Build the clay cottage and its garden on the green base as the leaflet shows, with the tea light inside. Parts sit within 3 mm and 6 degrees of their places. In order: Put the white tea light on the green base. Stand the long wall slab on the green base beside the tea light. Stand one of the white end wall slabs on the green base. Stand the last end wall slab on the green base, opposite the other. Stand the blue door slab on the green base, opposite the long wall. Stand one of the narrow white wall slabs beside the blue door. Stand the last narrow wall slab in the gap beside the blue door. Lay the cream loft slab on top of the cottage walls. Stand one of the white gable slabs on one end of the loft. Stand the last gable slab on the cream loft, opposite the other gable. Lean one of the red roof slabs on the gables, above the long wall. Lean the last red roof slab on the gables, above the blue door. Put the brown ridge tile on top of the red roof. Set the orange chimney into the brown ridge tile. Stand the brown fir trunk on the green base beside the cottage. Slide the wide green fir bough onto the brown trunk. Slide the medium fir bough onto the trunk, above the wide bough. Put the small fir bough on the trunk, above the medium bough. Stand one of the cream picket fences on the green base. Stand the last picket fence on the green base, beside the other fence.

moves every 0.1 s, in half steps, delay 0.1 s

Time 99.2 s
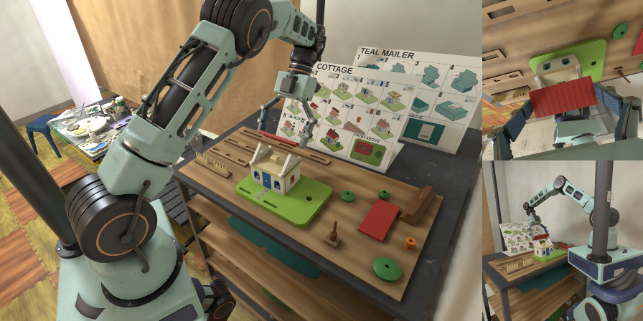C538 R514611411463584459575501434131e496524369

R499512498
hold
hold
hold
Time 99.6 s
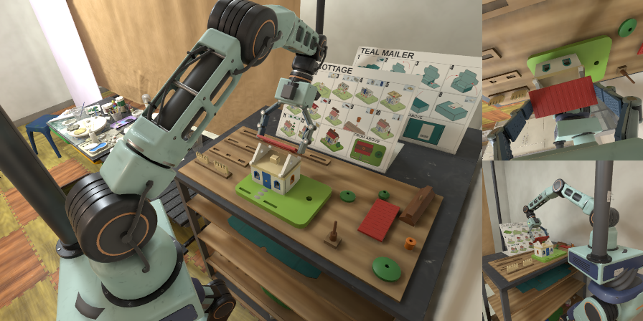C538 R514613411462583459575501434131e496526370

R500500500499500498500
R500502500
R500506500
R500510500
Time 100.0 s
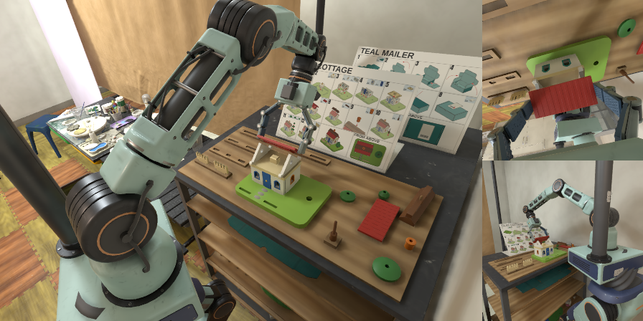C538 R514614411463583458575500434131e496526370

R500510500
R500510500
R500514500
R500516500
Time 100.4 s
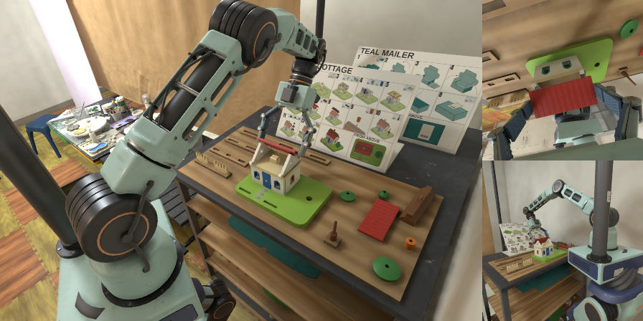C538 R514617411462583458575500434131e497527370

R500510500
hold
hold
hold
R500500500500500500510
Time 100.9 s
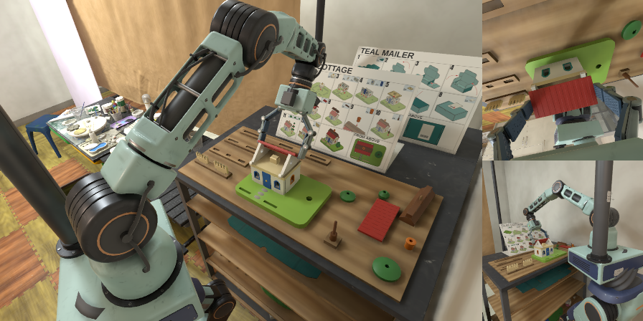C538 R514618411462583458575500434131e497527371

hold
hold
hold
R500496500
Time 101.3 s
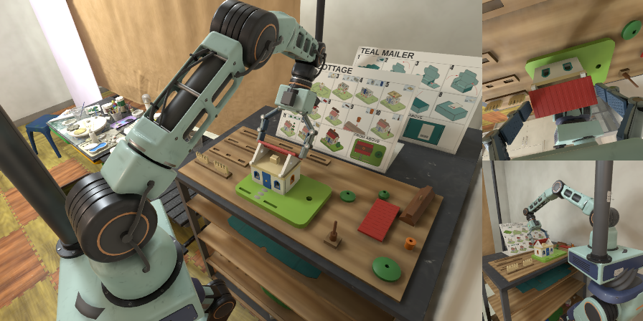C538 R514618411463583458575500434138e497528371

R500470500500498500500
R502444499503494500500
R511438491507488499500
R525446480510480500500
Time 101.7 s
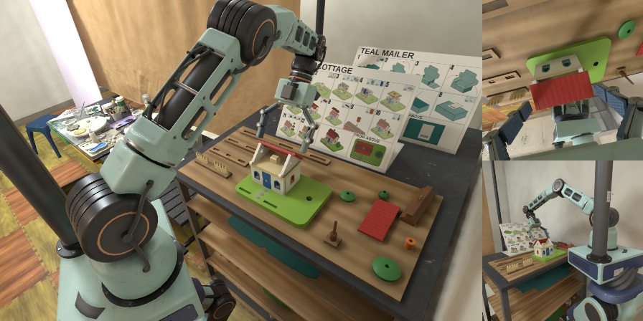C538 R515608410465584459578502437138e495523368

R539464466511474501500
R549484458513472500500
R553498455512470498500
R555508453512470498500
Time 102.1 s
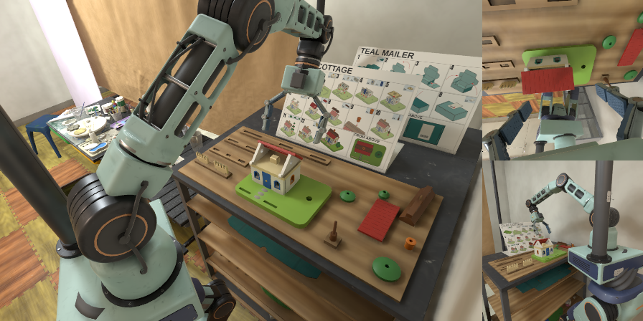C538 R524603402473588460589507455138e495516361

R553514455512468498500
R554516456510468497500
R550516460509468498500
R549516458509468498500
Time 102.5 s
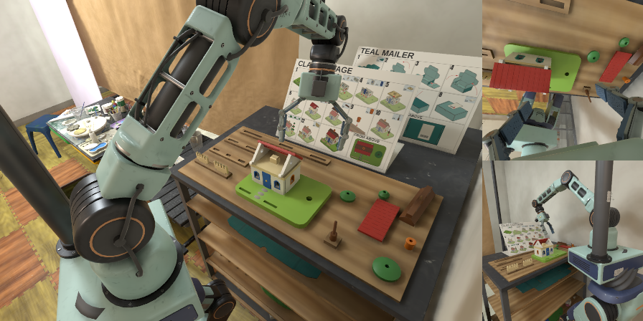C538 R536607392483591463597509479138e497513354

R549516458507466497500e507486464
R545516461507468497500
R548518461507468497500
R547516460505466496500
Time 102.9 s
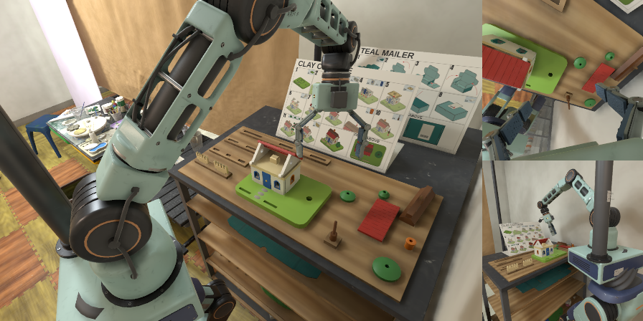C538 R547611383494594465600508504138e498511346

R547516460505466496500
R547520462505468496500
R547524460502468496500
R545526461502466496500
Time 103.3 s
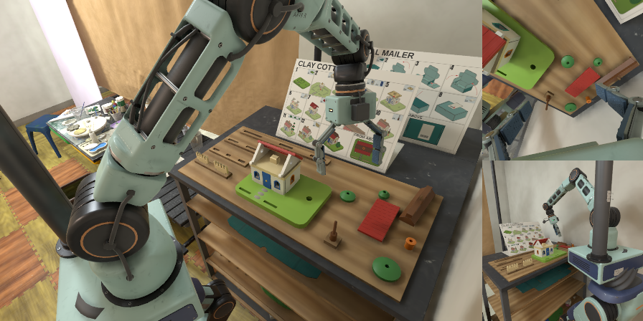C538 R557615375505595468595505530138e499510340

R547530462501466494500
R545534461501466494500
R541540465499468496500
R539548466498468494500
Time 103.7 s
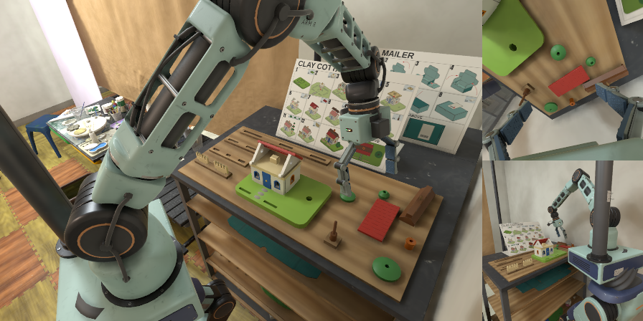C538 R567623366515594471585503553138e502510336

R536558471498468494500
R528564477498468494500
R517562486498474494500
R507556492499480496500
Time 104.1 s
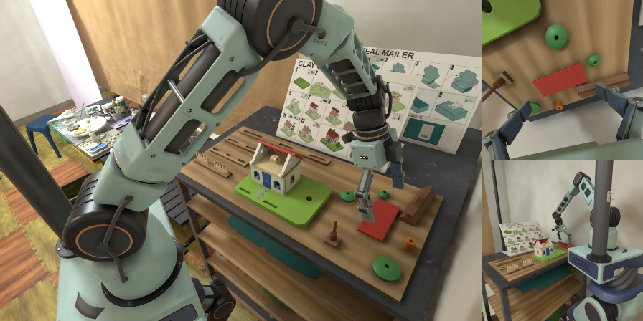C538 R573634361524593473572501569138e506514335

R503534497
R500510500499496498500
hold
R500498500
